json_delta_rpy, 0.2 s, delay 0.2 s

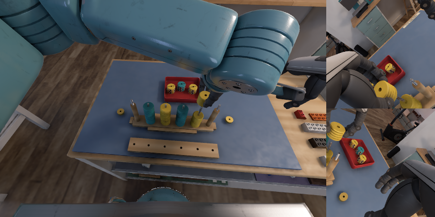R 397 -305 200, 0 0 -100, 91 43 0, 47, tips 15 16 124, 24 78 125, 7 78 125. L 403 -119 185, -1 0 -100, -100 8 1, 28, tips 14 -26 124, 23 -68 125, 6 -69 125. Base. Head 0 56. Camera 171 0 472, 56 0 -83, 0 -100 0

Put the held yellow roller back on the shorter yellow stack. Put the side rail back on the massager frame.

{"left": {"position": {"x": 0.3, "y": 0.1, "z": -25.2}, "grip": 0.14}}
